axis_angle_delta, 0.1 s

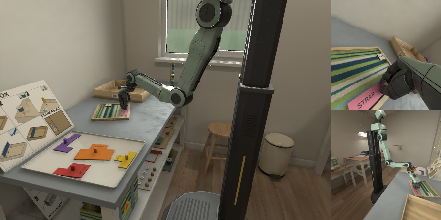R 633 -226 33, 0 1 -100, 80 -60 -1, 3, tips 20 44 149, 31 66 150, 9 66 150, -14 51 68. Base. Camera -6 951 551, 26 -89 -38, -96 -29 2

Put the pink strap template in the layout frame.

position: -0.2 -0.4 -0.1; gripper: 0.0; thumb: 0.2 1.3 -0.4; index: -0.2 -0.7 -0.2; middle: 0.0 -0.5 -0.2; ring: 0.0 0.0 0.0
base: 0.0 0.0 0.0
